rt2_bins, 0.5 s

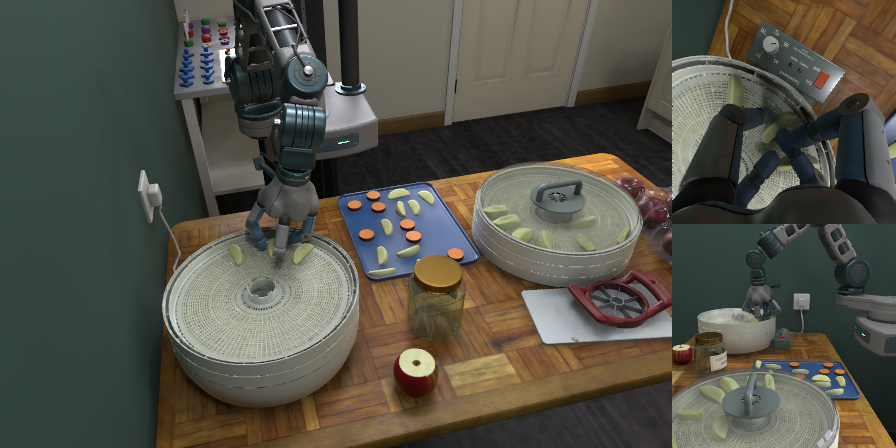R 553 -107 130, -6 -24 -97, 22 94 -25, 12, tips 0 -33 160, 20 0 125, 0 -2 148, -21 0 125. Base. Camera 1352 -114 772, -79 12 -60, 18 98 -5

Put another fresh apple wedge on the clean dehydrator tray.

0 128 128 128 128 128 128 239 128 123 128 128 128 128 128 127 127 128 128 128 128 128 128
